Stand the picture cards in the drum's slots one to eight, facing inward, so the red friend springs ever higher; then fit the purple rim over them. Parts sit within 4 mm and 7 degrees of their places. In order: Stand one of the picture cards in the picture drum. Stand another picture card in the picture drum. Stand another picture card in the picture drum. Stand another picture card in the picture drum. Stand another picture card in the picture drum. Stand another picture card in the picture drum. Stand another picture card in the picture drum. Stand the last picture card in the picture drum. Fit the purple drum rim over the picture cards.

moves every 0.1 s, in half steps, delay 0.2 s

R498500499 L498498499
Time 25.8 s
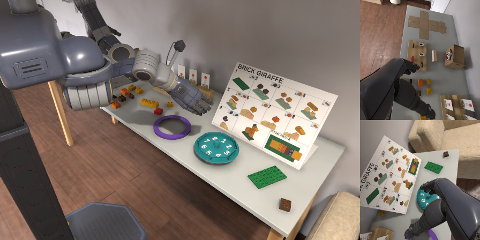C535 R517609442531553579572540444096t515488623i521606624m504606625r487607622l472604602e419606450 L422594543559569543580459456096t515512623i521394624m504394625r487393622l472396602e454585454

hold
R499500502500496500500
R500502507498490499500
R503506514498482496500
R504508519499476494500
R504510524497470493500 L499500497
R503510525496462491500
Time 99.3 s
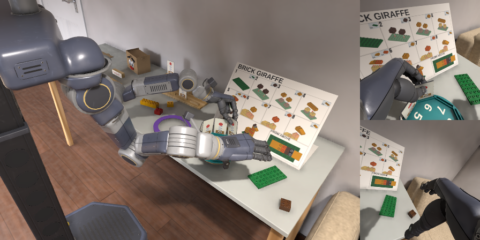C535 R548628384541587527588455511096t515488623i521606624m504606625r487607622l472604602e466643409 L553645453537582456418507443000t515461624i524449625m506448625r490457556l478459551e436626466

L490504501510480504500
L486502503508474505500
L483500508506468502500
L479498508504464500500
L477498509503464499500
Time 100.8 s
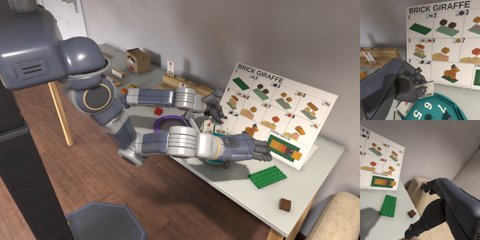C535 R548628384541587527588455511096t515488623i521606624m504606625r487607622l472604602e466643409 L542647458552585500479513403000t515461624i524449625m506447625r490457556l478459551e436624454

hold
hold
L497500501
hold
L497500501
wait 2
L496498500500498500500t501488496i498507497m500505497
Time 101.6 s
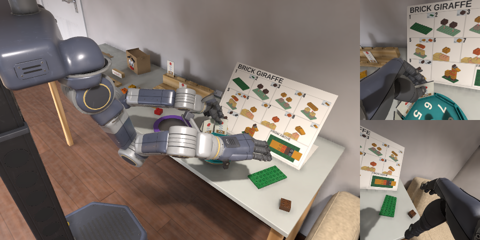C535 R548628384541587527588455511096t515488623i521606624m504606625r487607622l472604602e466643409 L542647458552585499478512403000t515461624i524449625m506447625r490457556l478459551e436624454

L494498501500496500500t500496499i499502499m500502499
L494498501500494500500t500501500i500499500m500499500
L494494501t500502500i500498500m500498500
L496476500500498500500t500503500i500497500m500497500
L496452502t500504500i500496500m500496500
L491428514t500508500i500489500m500491500r500500503l500500503
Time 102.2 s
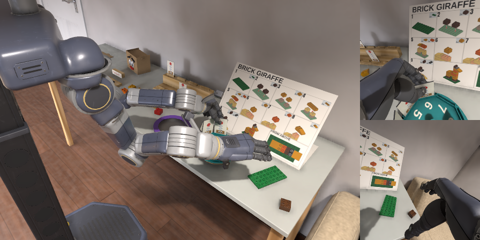C535 R548628384541587527588455511096t515488623i521606624m504606625r487607622l472604602e466643409 L542647458552586501481512403002t514463624i524447625m506445625r490457556l478459551e436623454

L484422533500504500500t501506500r500501504l500501503
L471446565500508500500r500502507l501502506
L460476590501510503500r500501504l500501504
L457494603501510503500r500500504l500500503
L457500603499510502500r500500502l500500502
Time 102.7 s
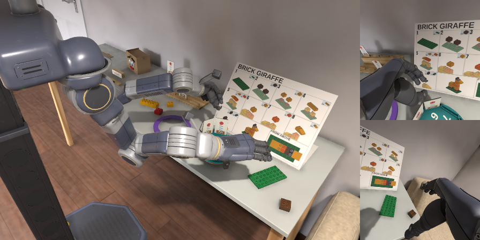C535 R548628384541587527588455511096t515488623i521606624m504606625r487607622l472604602e466643409 L538631467551586499478512403019t515470624i524436625m506436625r490459561l478460556e435627459

L457502603499512502500r500500502
L457500603502512501500r500500502
L455500602502510501500r500500502l501500501
L455500602499510502500r500501501
L457500603499512502500r500501501l501500501
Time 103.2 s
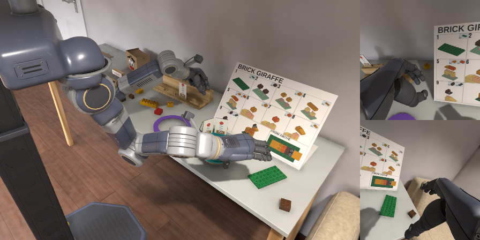C535 R548628384541587527588455511096t515488623i521606624m504606625r487607622l472604602e466643409 L526631495549587494467512406020t515470624i524436625m506436625r490459565l478461558e426635470

L457500603502512501500
L457500603502510501500
L457500603499510502500
L457500603499512502500
L455500602501512503500
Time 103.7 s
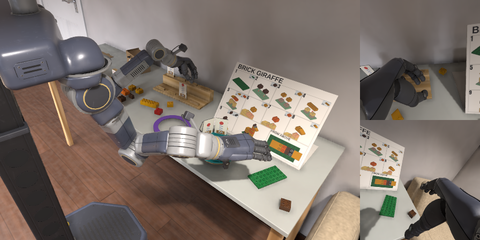C535 R548628384541587527588455511096t515488623i521606624m504606625r487607622l472604602e466643409 L515632523547588489458511410020t515470624i524436625m506436625r490460566l479461559e422637480

L456500600502512501500
L456500600502510501500
L457500603501510503500
L458500601499512502500
L458498601500512500500
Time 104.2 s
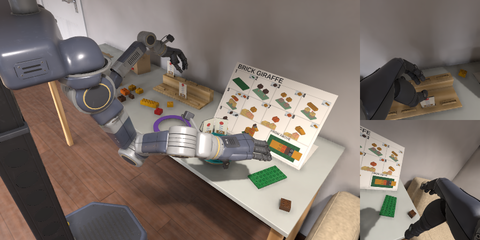C535 R548628384541587527588455511096t515488623i521606624m504606625r487607622l472604602e466643409 L504632551544588484448510415020t515470624i524436625m506436625r490460566l479461559e422634493

L456500600502510501500
L457500598501510503500
L460500593501510503500
L468498574502508501500
L475498551500506500500
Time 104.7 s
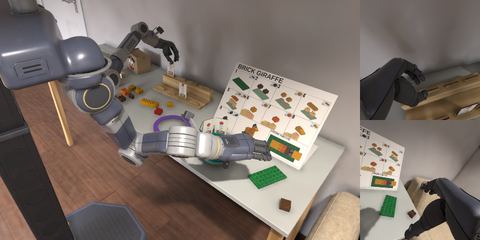C535 R548628384541587527588455511096t515488623i521606624m504606625r487607622l472604602e466643409 L492632578540589479439509421020t515470624i524436625m506436625r490460566l479461559e422623511

L487498525
hold
L498498499
hold
L498502499t500497500i500504500m500504500
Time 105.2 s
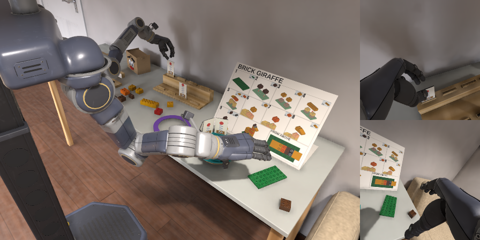C535 R548628384541587527588455511096t515488623i521606624m504606625r487607622l472604602e466643409 L488632588539589477436508424020t515470624i524436625m506436625r490460566l479461559e421619516

L501520498t500496500i500505500
L501536498i500505500m500504500
L501538498t500497500i500505500m500504500
L499532497t500497500i500505500m500504500
L499520497503500499500t500497500i500505500m500504500
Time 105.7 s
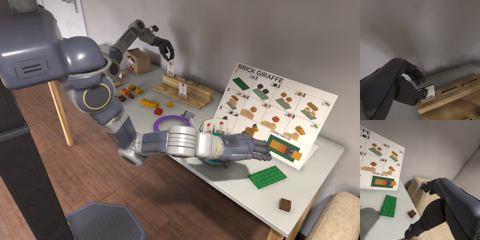C535 R548628384541587527588455511096t515488623i521606624m504606625r487607622l472604602e466643409 L489638588539589477436508424011t515467624i524441625m506440625r490460566l479461559e420621515

L498510499t499497500i500506500m500505500
Lt499497500i500505500m500505500
L498500499t500496500m500505500
Lt500499500m501500500
Lt501493498i499504498m500502498r500500499l500500499
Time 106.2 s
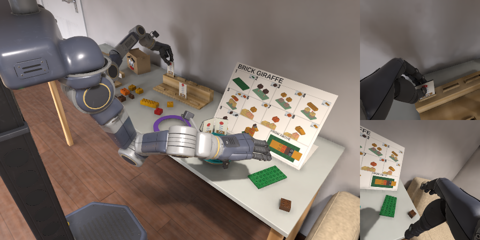C535 R548628384541587527588455511096t515488623i521606624m504606625r487607622l472604602e466643409 L489642588539589478436509424001t515463624i524448626m506447625r490460566l479461559e419623514

Lt501487495i498507497m499504497r500500497l500500497
Lt502484493i497509496m499507496
Lr500500497
Lt502485494i498510496r500500497l501499498
Ll501499498
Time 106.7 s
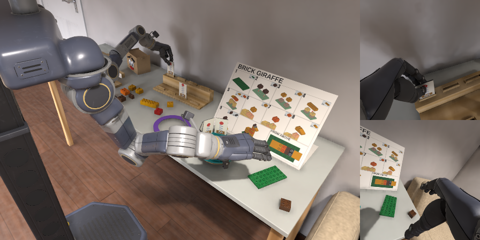C535 R548628384541587527588455511096t515488623i521606624m504606625r487607622l472604602e466643409 L489642588539589478436509424000t515461623i524449625m506448624r490460562l479460556e419623514

L499496497t501485495r500500497l501499498
Lr500500497l500500498
hold
Lr500499497l500500498
hold
L497486498
L498462496m500505498r500499499l500499499
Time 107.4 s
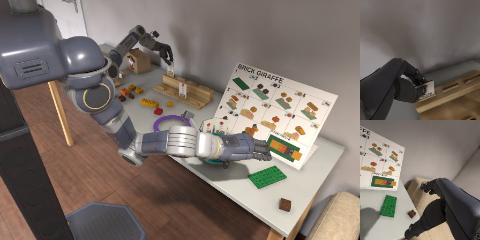C535 R548628384541587527588455511096t515488623i521606624m504606625r487607622l472604602e466643409 L489642588539590478436509424000t515461624i525449625m506449624r490460558l479459553e419623514

L502436489
L509416478
L519412458498504499500t502484494m499507497r499499499
L528422437498506499500
L537440419498506499500
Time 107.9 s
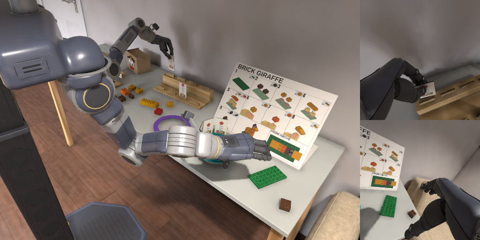C535 R548628384541587526588455511096t515488623i521606624m504606625r487607622l472604602e466643409 L490627584539589478436510424000t515461624i525450625m507448625r490459557l478458551e423619515

L542456411498508499500
L545472406498508499500
L546484401498508499500e525510457
L547492399498510499500
L547496399498510499500
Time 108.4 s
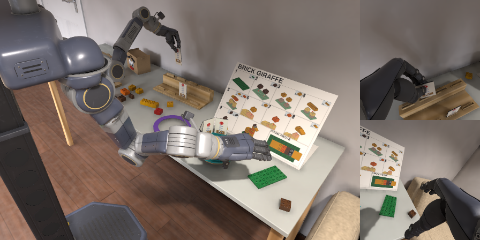C535 R548628384541587526588455511096t515488623i521606624m504606625r487607622l472604602e466643409 L501614561538589475431509428000t515461624i525450625m506448625r490458556l478458551e429621506

L546498401498508499500
L546500401498508499500
L546500401497508498500
L547500399497510498500
L546498401498508499500
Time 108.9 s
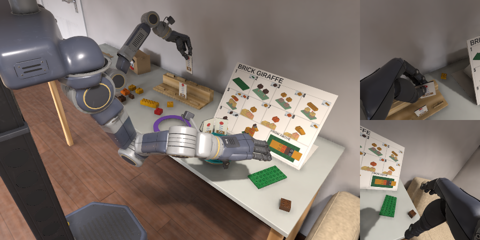C535 R548628384541587527588455511096t515488623i521606624m504606625r487607622l472604602e465643409 L515614534537588470426509434000t515461624i525450625m506448625r490458556l478458551e432624494

L546498401498508499500
L546498401498508499500
L546498401498508499500
L546498401499508497500
L546498401499508497500
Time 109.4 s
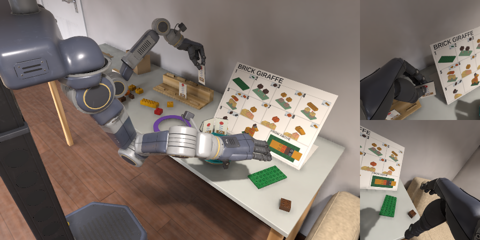C535 R548628384541587527588455511096t515488623i521606624m504606625r487607622l472604602e465643409 L528614507535587466421508440000t515461624i525450625m506448625r490458556l478458551e436624484

L546500401497508498500
L545498403497508498500
L545498403499508497500
L546498401499508497500
L546502401498508499500
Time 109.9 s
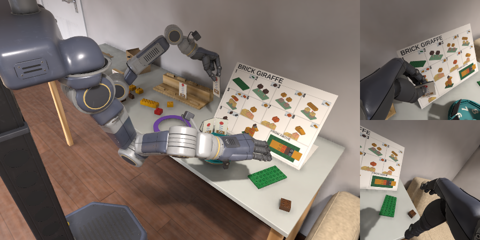C535 R548628384541587527588455511096t515488623i521606624m504606625r487607622l472604602e465643409 L541614480534586462416509446000t515461624i525450625m506448625r490458556l478458551e441620475

L545508403498508499500
L539528416499508497500
L530558434499506497500
L517582458498504499500
L504596486
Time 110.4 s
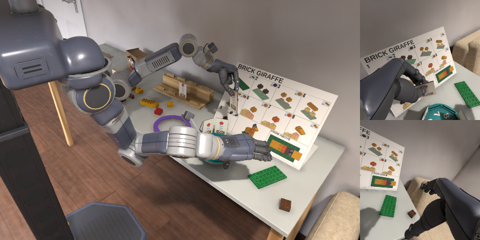C535 R548628384541587527588455511096t515488623i521606624m504606625r487607622l472604602e465643409 L553619454531586459413509452000t515461624i525450625m506448625r490458556l478458551e444616467

L495590504
L492570509
L493542507
L495518504
Lt503484494m499508496r500499500
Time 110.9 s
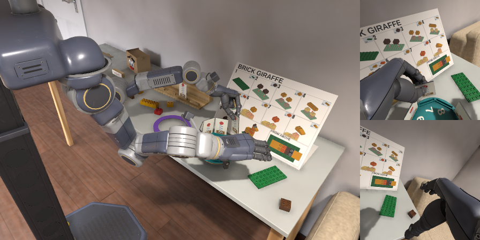C535 R548628384541587527588455511096t515488623i521606624m504606625r487607622l472604602e465643409 L555641451531585458412509453000t515461624i525450625m506448625r490458556l478458551e439622467

hold
hold
hold
hold
L497496501
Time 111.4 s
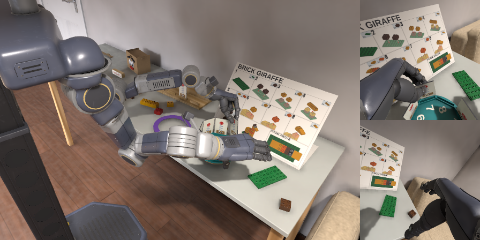C535 R548628384541587527588455511096t515488623i521606624m504606625r487607622l472604602e465643409 L554642452531585458412509453000t515461624i525450625m506448625r490457556l478458551e439623467

hold
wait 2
L497500501501494506500
L498504499503488511500
L498506499503492511500
L497506501501496506500
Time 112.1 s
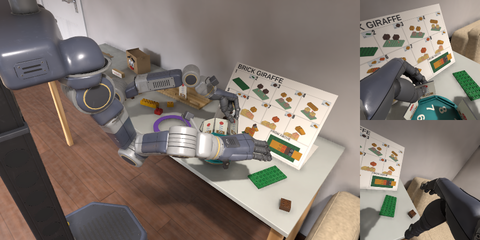C535 R548628384541587527588455511096t515488623i521606624m504606625r487607622l472604602e465643409 L554642452530586459413507451000t515461624i525450625m506448625r490457556l478458551e440621466

L495510504500494500500
L492514505501492498500
L493512503503492499500
L496508500505492503500
L496506500507488504500
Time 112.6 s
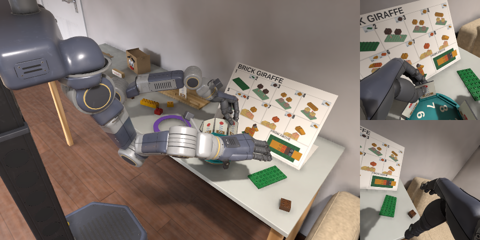C535 R548628384541587527588455511096t515488623i521606624m504606625r487607622l472604602e465643409 L554646453529588462416505445000t515461624i525450625m506448625r490457556l478458551e440621465

L493504500510482504500
L488502504508476503500
L483500508506470502500
L482498510504468500500
L481498512503468499500
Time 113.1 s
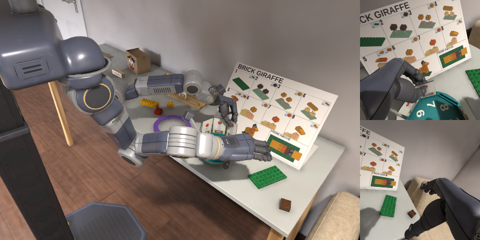C535 R548628384541587527588455511096t515488623i521606624m504606625r487607622l472604602e465643409 L553647454532591473427506432000t515461624i525450625m506448625r490457556l478458551e440621462

L479498511501468498500
L479500508501468498500
L479498508503468499500
L478498505503468499500
L478498505503468499500
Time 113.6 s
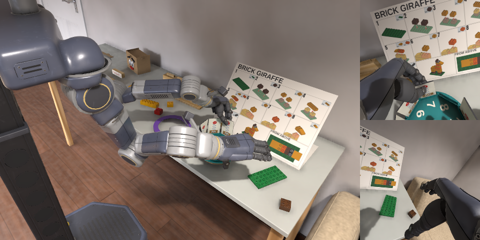C535 R548628384541587527588455511096t515488623i521606624m504606625r487607622l472604602e465643409 L548648457539591486450508414000t515461624i525450625m506448625r490457556l478458551e439621459

L479498503503470499500
L479500503501472498500
L482500503501476498500
L488498500502486501500
hold
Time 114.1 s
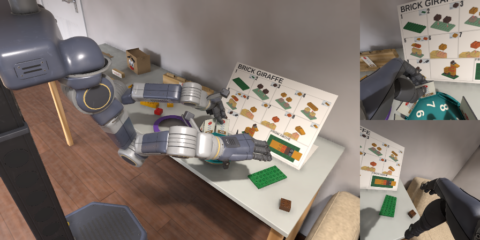C535 R548628384541587527588455511096t515488623i521606624m504606625r487607622l472604602e465643409 L543648458542591499476510403000t515461624i525450625m506448625r490457556l478458551e440618455

hold
hold
hold
L496498502498498499500t502487496i497507498m500506497
L494498501498494499500t501496499i499502499m500502499
L493500500500494500500t500501500i500499500m500499500
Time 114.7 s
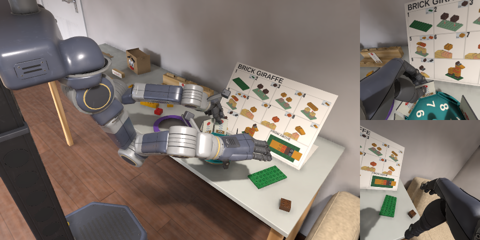C535 R548628384541587527588455511096t515488623i521606624m504606625r487607622l472604602e465643409 L542647458542591501480511403000t515461624i525450625m506448625r490457556l478458551e441617454

L494494498500496500500t500502500i501498500m500498500
L496476500t500503500i501496500m500497500
L496452502t500504500i500496500m500496500
L493430512500502500500t500508500i500489500m500490500r500501502l500501501
L487422525500504500500t500505500r500502506l501502506
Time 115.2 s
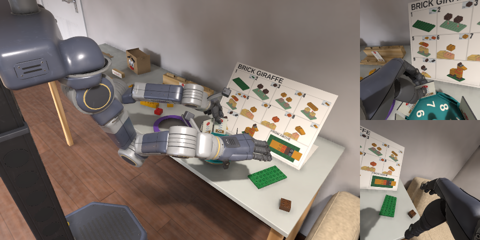C535 R548628384541587527588455511096t515488623i521606624m504606625r487607622l472604602e465643409 L542644458542591502484510402004t515465624i525447625m507446625r490457556l478458551e442616454

L474446557500510500500i499492500r500501504
L462480587499514497500r500501503l500501503
L457498603499518497500r500500502l500500502
L457500603499518497500l500500502
L456498600498518496500r500500502l501501502
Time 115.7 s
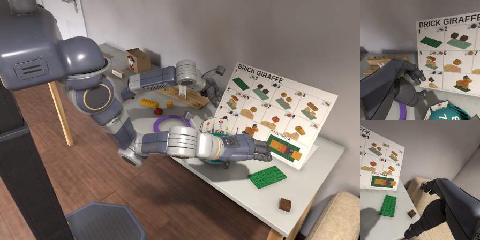C535 R548628384541587527588455511096t515488623i521606624m504606625r487607622l472604602e465643409 L536632472543590498476510403019t515471624i524436625m507436625r490459561l478461556e437625463

L456498600498518496500r500500502l500500502
L456500600498518499500r500500502
L457500603498518499500r500500502l500500501
L457498603499518497500
L456498600499518497500r500501501
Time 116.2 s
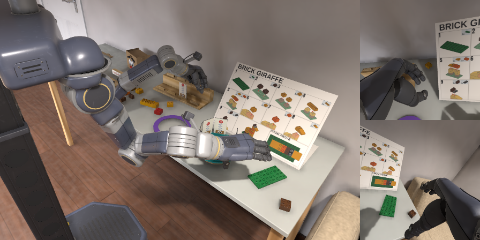C535 R548628384541587527588455511096t515488623i521606624m504606625r487607622l472604602e466643409 L525632500544589489460509409020t515471624i524436626m507436625r490459565l478461559e426634475

L456500600499518497500
L458502601499516497500
L458508601499516497500
L457516598498518499500
L461532589498516499500
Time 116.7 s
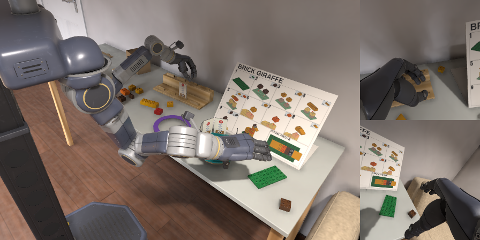C535 R548628384541587527588455511096t515488623i521606624m504606625r487607622l472604602e466643409 L514632527543588481445509417020t515471624i524436626m507436625r490460566l478461560e421636485

L468544574499514497500
L478550546
L487546520500502500500
L495528504
L498508499
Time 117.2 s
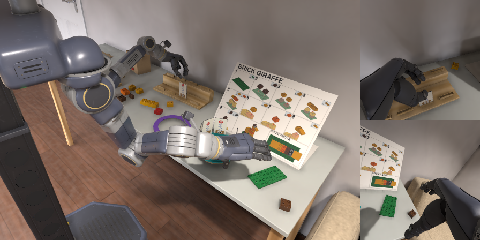C535 R548628384541587527588455511096t515488623i521606624m504606625r487607622l472604602e466643409 L506642546542587475436509424020t515471624i524436626m507436625r490460566l478461560e417637491

hold
hold
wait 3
L499500497
hold
hold
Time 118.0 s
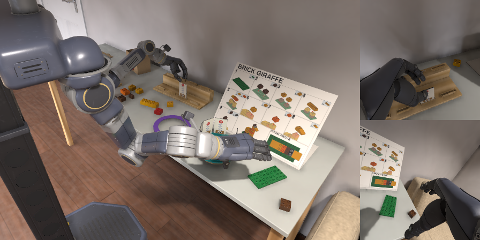C535 R548628384541587527588455511096t515488623i521606624m504606625r487607622l472604602e465643409 L505645546542587475436509424020t515471624i524436626m507436625r490460566l478461560e416638491

hold
L497518501t500495500i500506500m500505500
L497538501501502498500
L498540499i500506500m500505500
L500530500t500496500i500506500m500505500
